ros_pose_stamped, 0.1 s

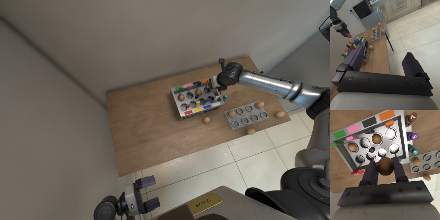R 464 -414 260, 24 -5 -97, -19 -98 1, 38. L 111 64 311, -8 -98 -18, -82 16 -54, 94. Base. Camera 211 -20 902, 32 -12 -94, -36 -93 0
right_pose: {position: {x: 0.4637, y: -0.4141, z: 0.2596}, orientation: {x: 0.988, y: -0.093, z: 0.122, w: 0.014}}
right_gripper: {position: 0.0383}
left_pose: {position: {x: 0.1114, y: 0.0642, z: 0.3110}, orientation: {x: 0.336, y: -0.689, z: 0.553, w: 0.325}}
left_gripper: {position: 0.0940}
base: {forward: 0.0000, left: 0.0000, turn_left: 0.000}

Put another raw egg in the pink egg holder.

right_pose: {position: {x: 0.4946, y: -0.3680, z: 0.2658}, orientation: {x: 0.991, y: -0.053, z: 0.123, w: 0.007}}
right_gripper: {position: 0.0339}
left_pose: {position: {x: 0.1116, y: 0.0645, z: 0.3112}, orientation: {x: 0.336, y: -0.690, z: 0.553, w: 0.326}}
